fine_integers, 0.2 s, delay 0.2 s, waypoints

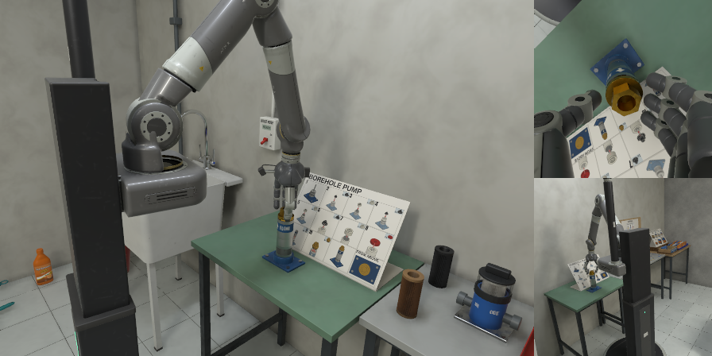R 498 42 203, 4 9 -99, 51 86 10, 57, tips 0 -41 176, 30 38 178, 0 39 178, -30 38 178. Base. Camera -174 -838 659, 53 79 -30, 84 -55 4
49791,4157,20283,8209,30136,1573,5687,0,-4137,17584,3034,3811,17778,0,3880,17789,-3034,3833,17795,0,0,0

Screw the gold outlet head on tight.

50078,4033,20233,686,31531,1691,5645,0,-4170,17584,3034,3729,17801,0,3897,17781,-3034,3790,17837,-3,2,3
